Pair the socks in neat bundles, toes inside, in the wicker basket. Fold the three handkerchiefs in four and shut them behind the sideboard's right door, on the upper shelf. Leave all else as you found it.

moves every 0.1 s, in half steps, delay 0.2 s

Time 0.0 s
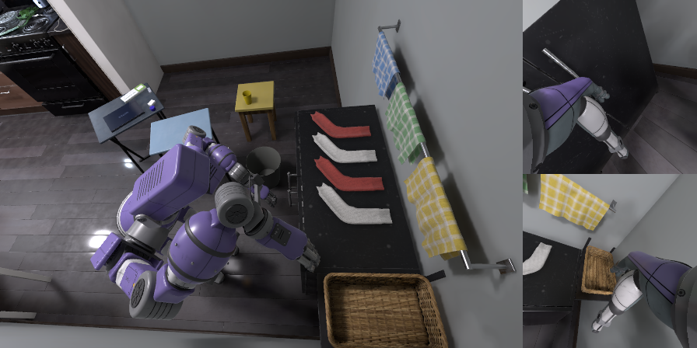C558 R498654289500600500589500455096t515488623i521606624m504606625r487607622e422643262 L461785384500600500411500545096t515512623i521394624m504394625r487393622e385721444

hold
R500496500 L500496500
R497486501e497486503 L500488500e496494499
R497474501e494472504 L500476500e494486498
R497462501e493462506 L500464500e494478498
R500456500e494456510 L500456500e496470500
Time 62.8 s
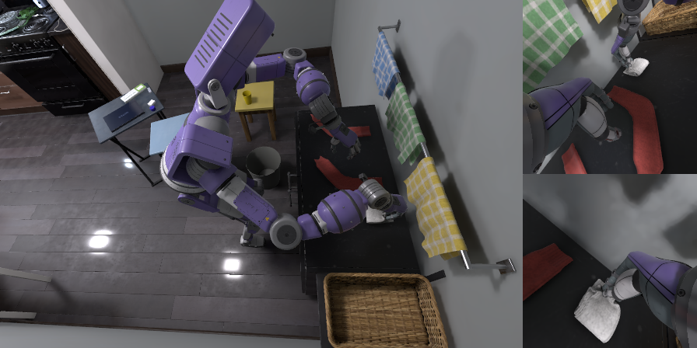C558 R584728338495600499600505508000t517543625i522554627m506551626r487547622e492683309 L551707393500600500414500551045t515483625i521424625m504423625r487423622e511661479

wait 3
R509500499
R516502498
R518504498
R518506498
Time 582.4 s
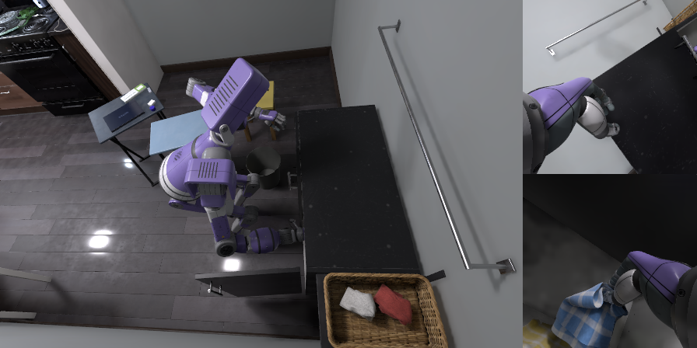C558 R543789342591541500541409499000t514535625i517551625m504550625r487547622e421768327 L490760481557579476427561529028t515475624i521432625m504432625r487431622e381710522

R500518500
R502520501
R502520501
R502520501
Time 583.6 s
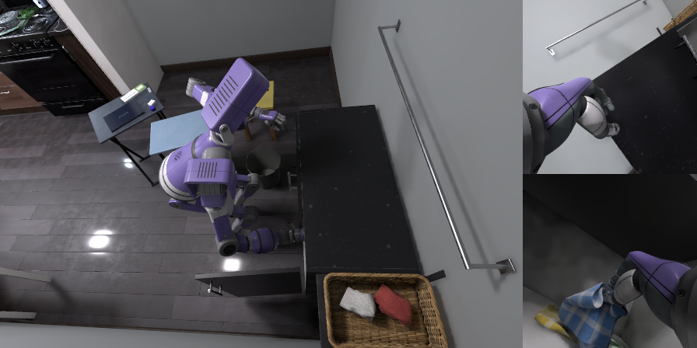C558 R539798345591541499541409500000t514535625i517551625m504550625r487547622e422768327 L490760481557579476427561529028t515475624i521432625m504432625r487431622e381710522

R483506511
R483506511501500503500
R481506510501500503500
R482506508501500503500
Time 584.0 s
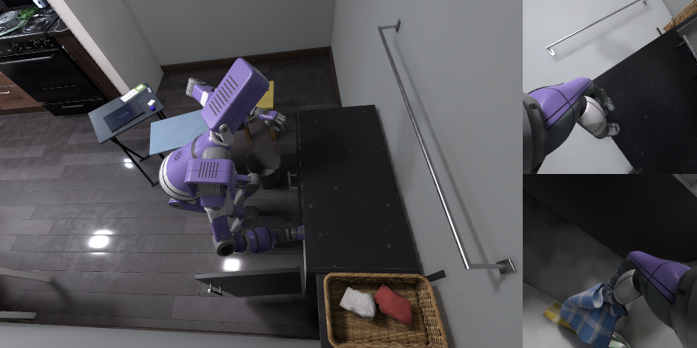C558 R535800347591542499542409500000t514535625i517551625m504550625r487547622e419768327 L490760481556579476427561529028t515475624i521432625m504432625r487431622e381710522

R482508508
R483510506499500504500
R483514506
R484514507500500504500
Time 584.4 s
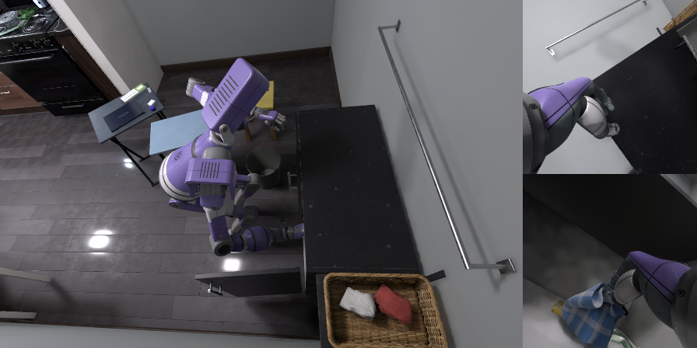C558 R531802348590544499544410500000t514535625i517551625m504550625r487547622e415768328 L490760481556579476427561529028t515475624i521432625m504432625r487431622e381710522

R484514507
R485514505501502503500
R485514505500502504500
R490508503
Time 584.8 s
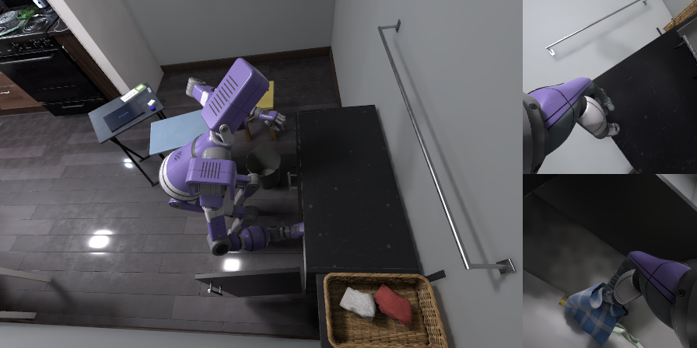C558 R527805350588547499547412499000t514535625i517551625m504550625r487547622e413768328 L490760481556579476427561529028t515475624i521432625m504432625r487431622e381710522

hold
R500502500
hold
hold
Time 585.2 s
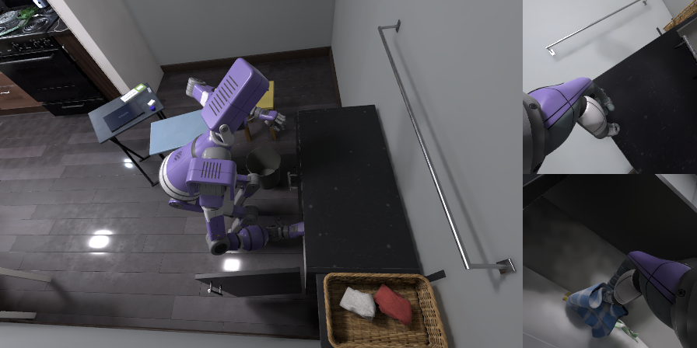C558 R526806350588548499548412499000t514535625i517551625m504550625r487547622e412768329 L490760481556579476427561529028t515475624i521432625m504432625r487431622e381710522

hold
R498498499492500499500
R498498499483500500500
R496498499478500500500
R496498499478500500500
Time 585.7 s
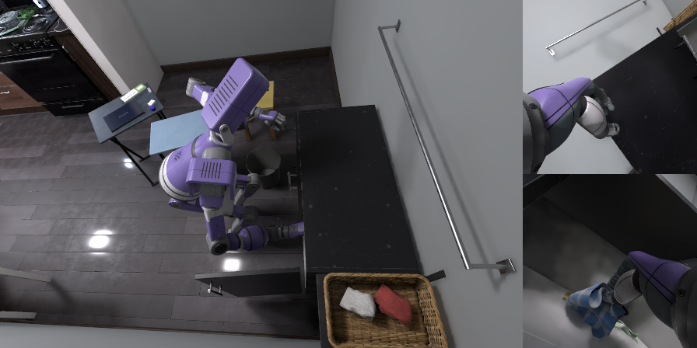C558 R526806350588547497547412502000t514535625i517551625m504550625r487547622e412768329 L490760481557579476427561529028t515475624i521432625m504432625r487431622e381710522

R496498499478500500500
R498498499478500500500e491502507
R498498499478500500500
R498496499478502500500
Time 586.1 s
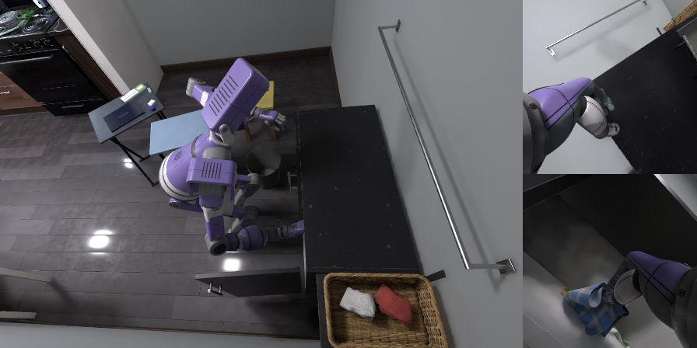C558 R525805349588546489547413517000t514535625i517551625m504550625r487547622e410768329 L490760481557579476427561529028t515475624i521432625m504432625r487431622e381710522

R496498499480502501500
R496498499480500501500
R498498499480500501500
R499498497478500500500
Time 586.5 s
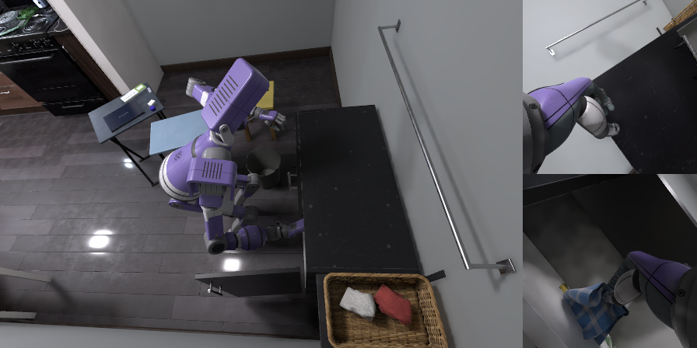C558 R524805349588544481547417530000t514535625i517551625m504550625r487547622e409768329 L490760481557579476427561529028t515475624i521432625m504432625r487431622e381710522

R496498499478500500500
R496498499481500499500
R498500499489500500500
R500500500
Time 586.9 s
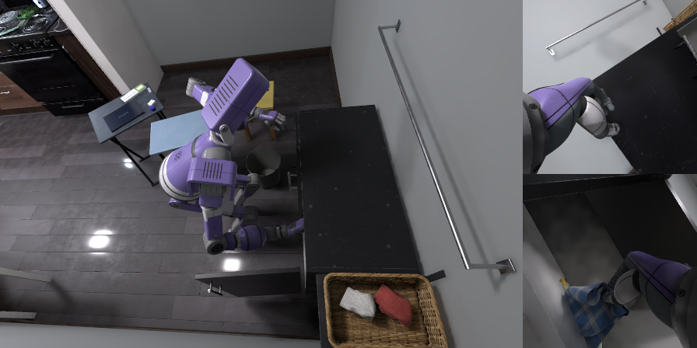C558 R524804348588540475547423543000t515536625i517551625m504549625r487547622e408767329 L490760481556579476427561529028t515475624i521432625m504432625r487431622e381710522

hold
hold
hold
hold
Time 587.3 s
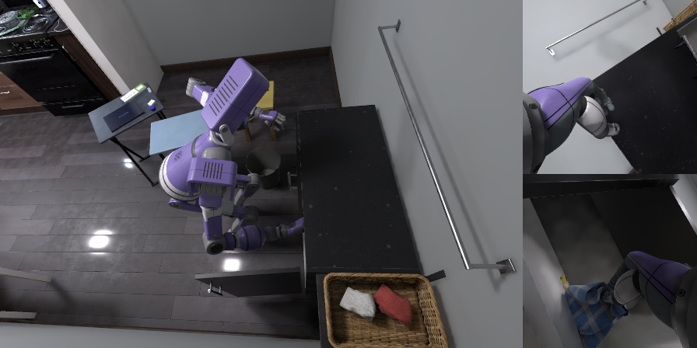C558 R524804348588539474547424545000t515536625i517551625m504549625r487547622e408767329 L490760481557579476427561529028t515475624i521432625m504432625r487431622e381710522

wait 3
R504500489
R506502479
R508502475
R509500478
R509502478
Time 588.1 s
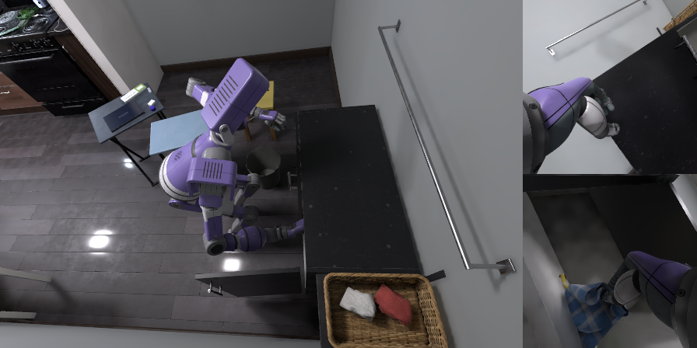C558 R525804345588539474547424545000t515536625i517551625m504549625r487547622e409766327 L490760481557579476427561529028t515475624i521432625m504432625r487431622e381710522

R507504477
R503508486
R501514496
R500516500
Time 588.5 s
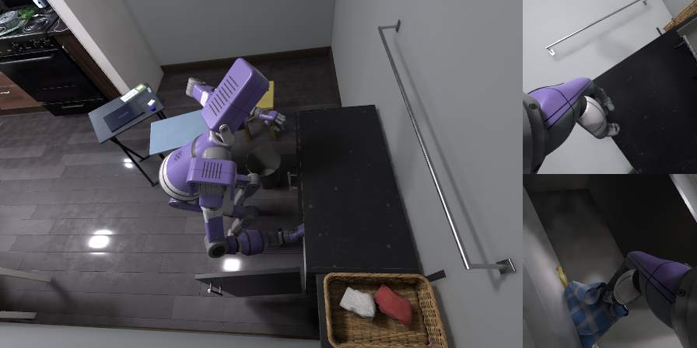C558 R526805340588539474547424545000t515536625i517551625m504549625r487547622e412765325 L490760481557579476427561529028t515475624i521432625m504432625r487431622e381710522

R499516502
R497510507
R495506513e493508517
R493504517e491508518
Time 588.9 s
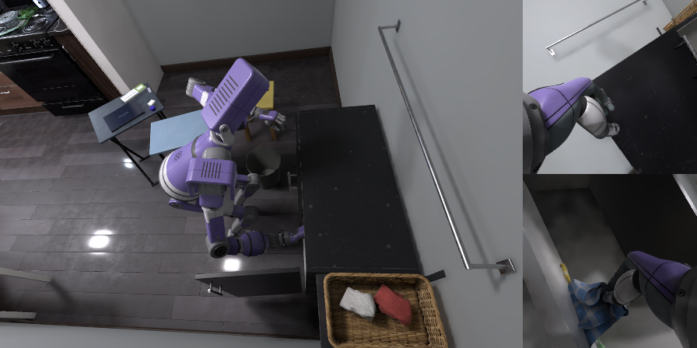C558 R526808341588539474547424545000t515536625i517551625m504549625r487547622e413766325 L490760481556579476427561529028t515475624i521432625m504432625r487431622e381710522

R494502515e494504510
R494502515
R493502517
R493502517
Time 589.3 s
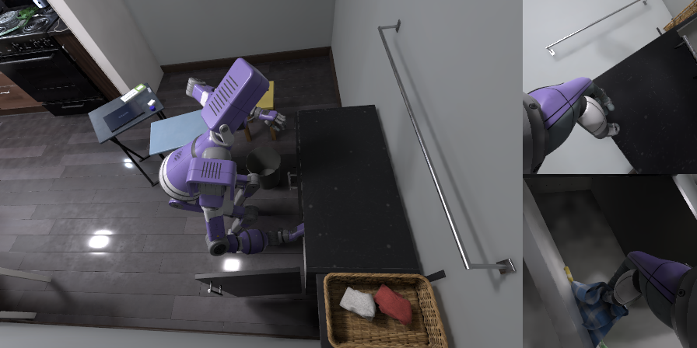C558 R525809344588539474547424545000t515536625i517551625m504549625r487547622e411767328 L490760481557579476427561529028t515475624i521432625m504432625r487431622e381710522

R494502515
R494504515
R493504517
R493504519
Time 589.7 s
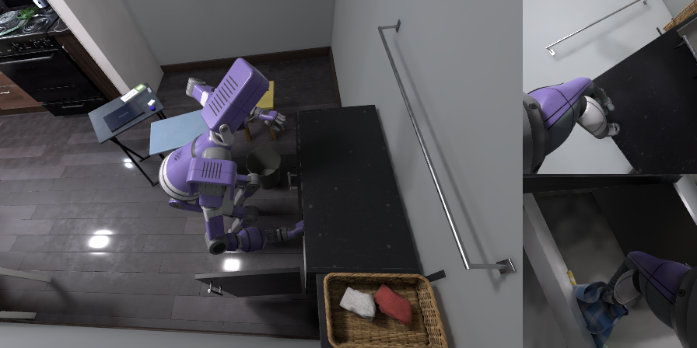C558 R523810348588539474547424545000t515536625i517551625m504549625r487547622e410768330 L490760481557579476427561529028t515475624i521432625m504432625r487431622e381710522

R493506519
R493506519
R493506517
hold
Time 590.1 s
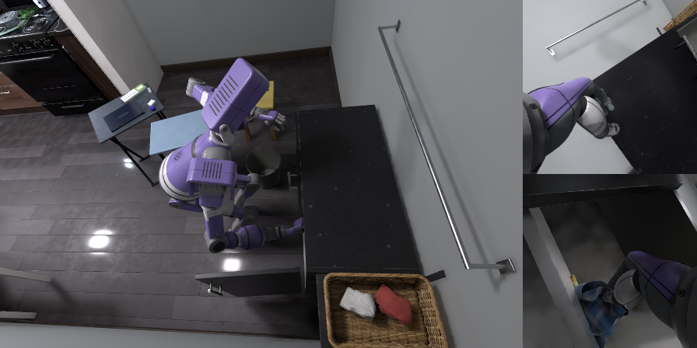C558 R522811352588539474547424545000t515536625i517551625m504549625r487547622e409769332 L490760481556579476427561529028t515475624i521432625m504432625r487431622e381710522

hold
R500500500
hold
hold
R504490495498500499500
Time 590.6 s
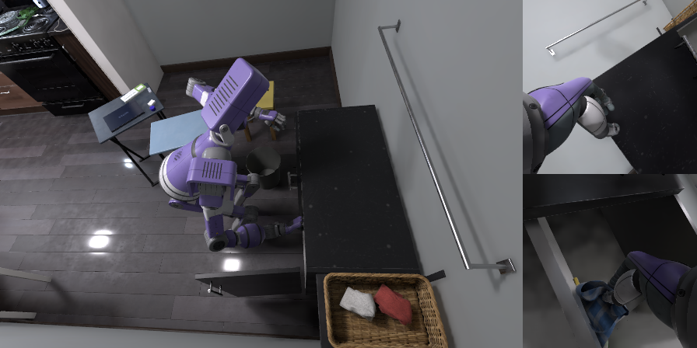C558 R521811353588539474547424545000t515536625i517551625m504549625r487547622e409769333 L490760481556579476427561529028t515475624i521432625m504432625r487431622e381710522

R508478490496500499500
R511472487495498496500
R513470490495498496500
R513468488494498498500
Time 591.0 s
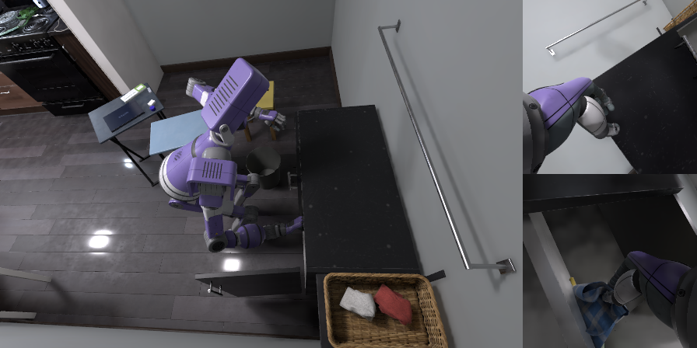C558 R523807351589537473546424547000t515536625i517551625m504549625r487547622e409768331 L490760481557579476427561529028t515475624i521432625m504432625r487431622e381710522

R511470487494498498500
R511470487497498497500e499496491
R513470490497498497500
R513468490494498498500
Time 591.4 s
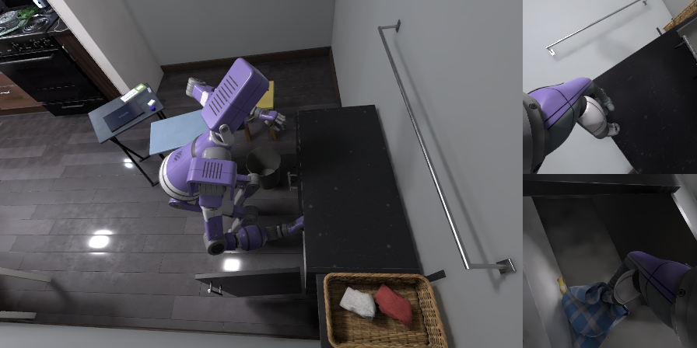C558 R526800349590534473543425550000t515536625i517551625m504549625r487547622e409767328 L490761481557579476427561529028t515475624i521432625m504432625r487431622e381710522

R511468487493498497500
R511466487493498497500
R511466487493498497500
R509466488493496495500
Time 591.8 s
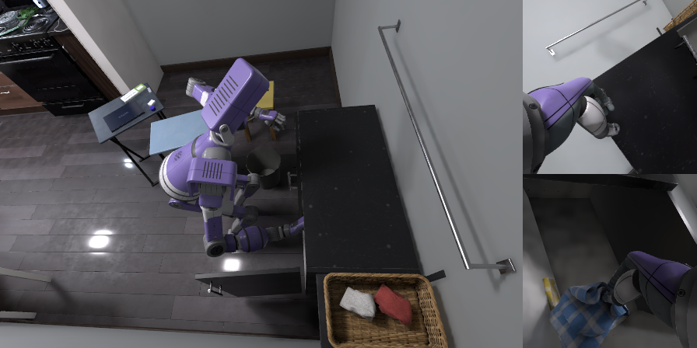C558 R529792346591531473541427555000t515536625i517551625m504549625r487547622e409766325 L490760481556579476427561529028t515475624i521432625m504432625r487431622e381710522

R509468488493496495500
R515478489494498498500
R521492491
R523498492
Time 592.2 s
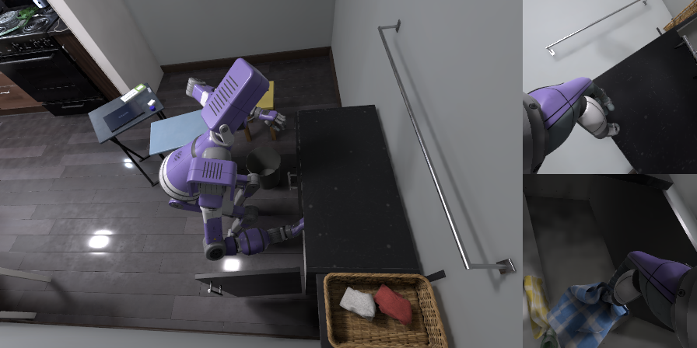C558 R532787344592528474538429559000t515536625i517551626m504549625r487547622e411763322 L490760481557579476427561529028t515475624i521432625m504432625r487431622e381710522

R522502493
R514500497
R505500498
hold
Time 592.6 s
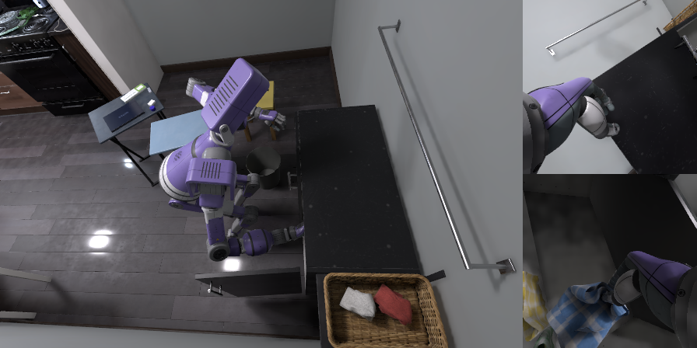C558 R535787343592528474538429559000t515536625i517551626m504549625r487547622e415764321 L490760481556579476427561529028t515475624i521432625m504432625r487431622e381710522

hold
hold
hold
hold
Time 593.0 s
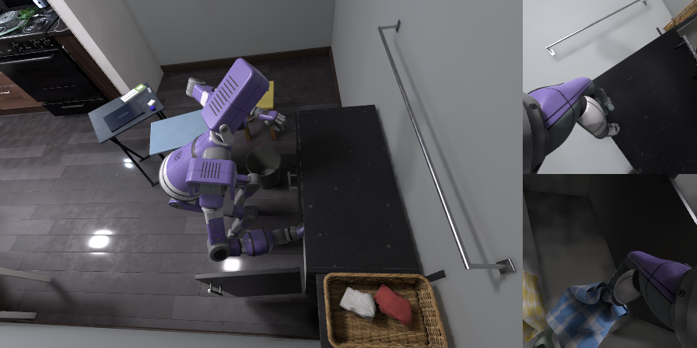C558 R535787342592528474538429559000t515536625i517551626m504549625r487547622e415764321 L490760481557579476427561529028t515475624i521432625m504432625r487431622e381710522

hold
hold
hold
hold
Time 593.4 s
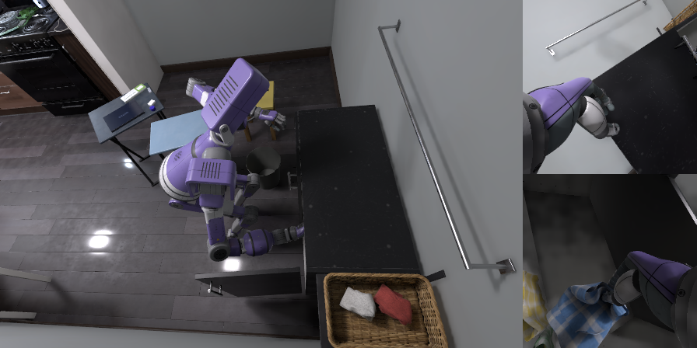C558 R535787342592528474538429559000t515536625i517551626m504549625r487547622e415764321 L490760481557579476427561529028t515475624i521432625m504432625r487431622e381710522

hold
hold
hold
hold
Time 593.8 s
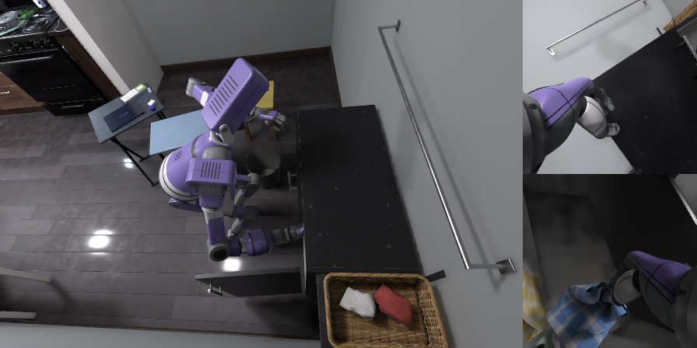C558 R535787342592528474538429559000t515536625i517551626m504549625r487547622e415764321 L490760481557579476427561529028t515475624i521432625m504432625r487431622e381710522

hold
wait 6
R500500500502500501500
R500502500511500500500e498506510
R500504500522502500500
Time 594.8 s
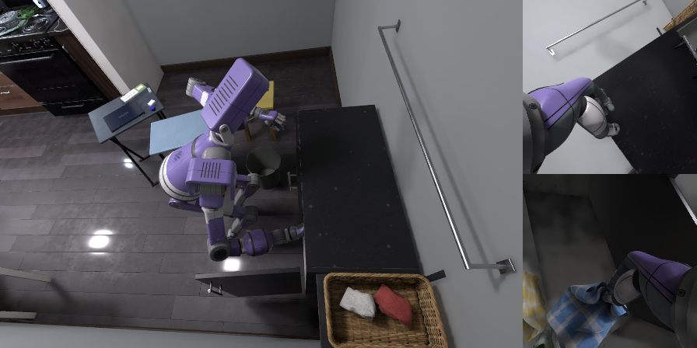C558 R535787342592528474539429558000t515536625i517551626m504549625r487547622e415764321 L490760481557579476427561529028t515475624i521432625m504432625r487431622e381710522

R500504500526502499500
R501502498526500499500
R501502498526500499500
R500504500525502501500
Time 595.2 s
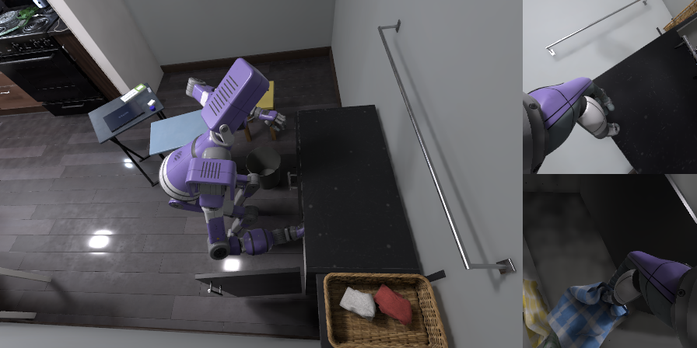C558 R535788343592532478539420546000t515536625i517551626m504549625r487547622e415765323 L490760481556579476427561529028t515475624i521432625m504432625r487431622e381710522

R500504500525502501500
R501504498526500499500
R501510498522500500500
R500516500516502502500
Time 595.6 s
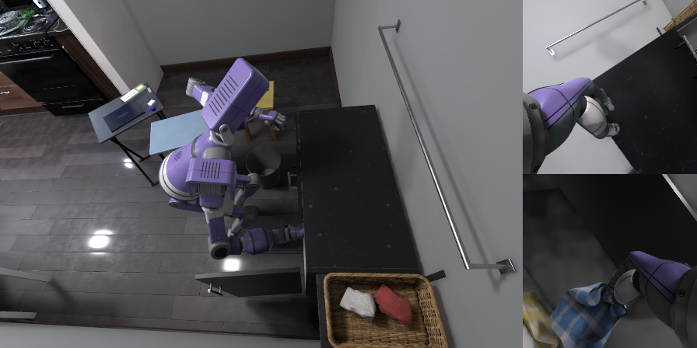C558 R535788343592537484540413530000t515536625i517551626m504549625r487547622e415765323 L490760481557579476427561529028t515475624i521432625m504432625r487431622e381710522

R500518500514502501500
R500518500513500501500
R500518500513500501500
R501518498513500501500
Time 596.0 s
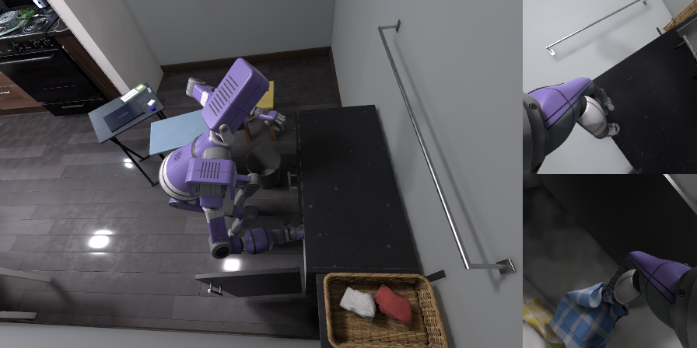C558 R535792343591539488541411518000t515536625i517551626m504549625r487547622e416766324 L490760481557579476427561529028t515475624i521432625m504432625r487431622e381710522

R500512500
hold
hold
hold
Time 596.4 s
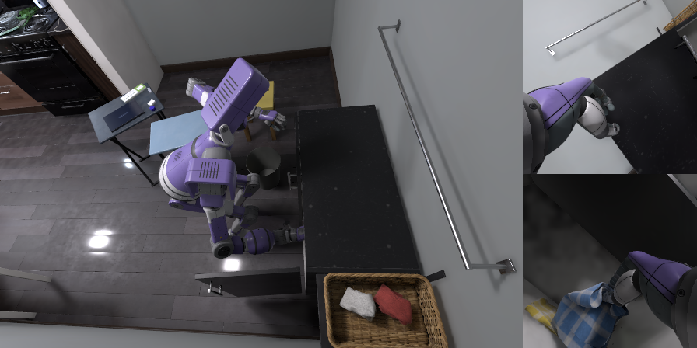C558 R535795343591540491541410512000t515536625i517551626m504549625r487547622e417766325 L490760481556579476427561529028t515475624i521432625m504432625r487431622e381710522

hold
hold
hold
hold
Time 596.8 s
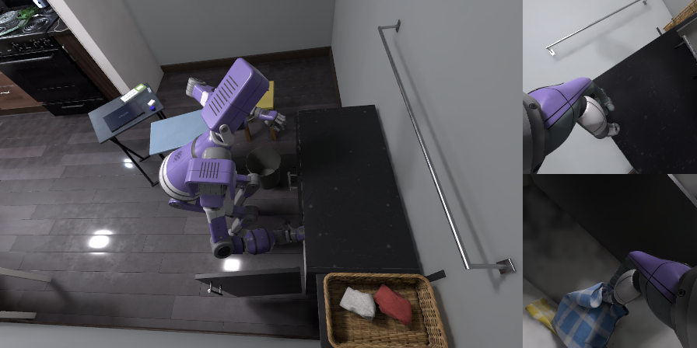C558 R535795343591540491541410512000t515536625i517551626m504549625r487547622e417766325 L490760481557579476427561529028t515475624i521432625m504432625r487431622e381710522

hold
hold
R490490503506500502500
R480480507512500502500
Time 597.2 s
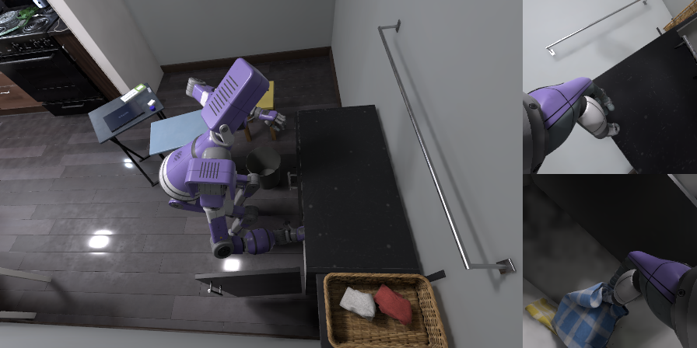C558 R535795343591540491541410512000t515536625i517551626m504549625r487547622e417766325 L490760481557579476427561529028t515475624i521432625m504432625r487431622e381710522

R477478508514500503500
R478478507514500503500e465500512
R477478508514500503500e464500514
R477480508511502504500e468498511
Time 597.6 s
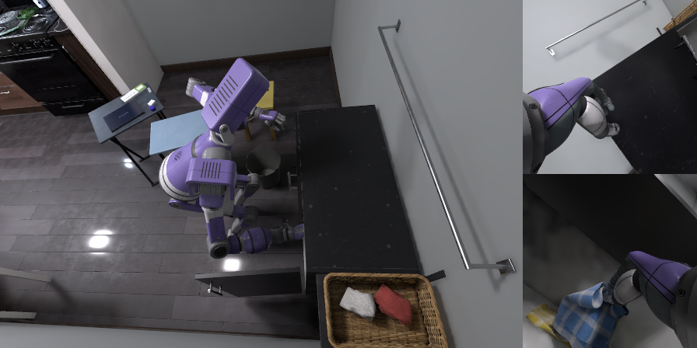C558 R532791344590543494543410505000t515536625i517551626m504549625r487547622e411766325 L490760481557579476427561529028t515475624i521432625m504432625r487431622e381710522

R469486507508502507500e462494509
R461494506503500508500e456490509
R454498508501500509500e451488509
R455500506500500511500e451486511
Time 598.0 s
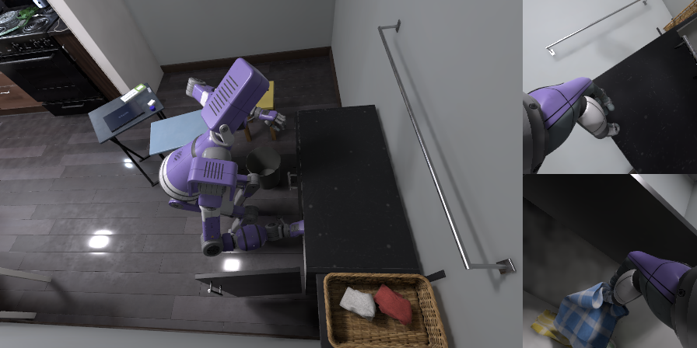C558 R524788346587548497548412498000t515536625i517551626m504549625r487547622e402765327 L490760481557579476427561529028t515475624i521432625m504432625r487431622e381710522

R457500507500500511500
R459498506501500509500
R475498503502500507500
R493500502501500503500
